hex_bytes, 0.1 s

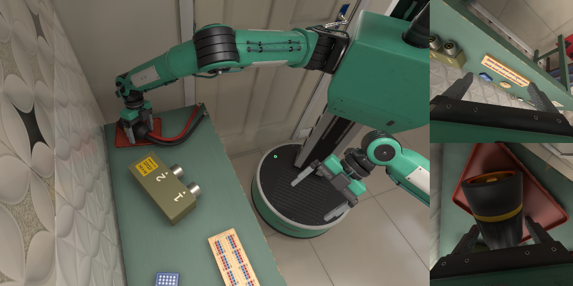R -241 793 595, 6 95 -30, 51 22 83, 91. L 294 629 271, -55 78 -29, 67 21 -71, 110. Camera 1624, 4 82 58, 100 -5 0

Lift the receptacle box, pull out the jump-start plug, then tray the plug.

80180A7A582480B7F62B17FE7FE805800800800000
